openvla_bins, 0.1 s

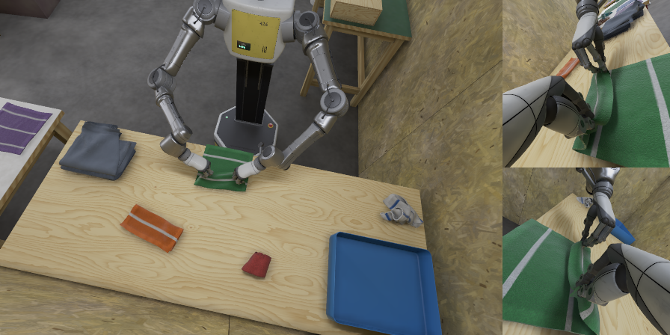R -226 19 1176, 7 48 88, 92 32 -24, 0, tips 18 45 134, 27 57 137, 7 59 133, -12 52 132. L -58 48 1177, -24 42 88, 89 -26 37, 0, tips 18 -45 134, 24 -60 135, 10 -60 137, -11 -53 131. Base. Camera 1150, 8 -42 -90

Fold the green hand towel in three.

128 128 134 128 128 128 0 128 128 128 128 128 128 128 128 128 128 128 128 128 129 132 128 128 128 0 128 128 128 128 128 128 128 128 128 128 128 128 128 128 128
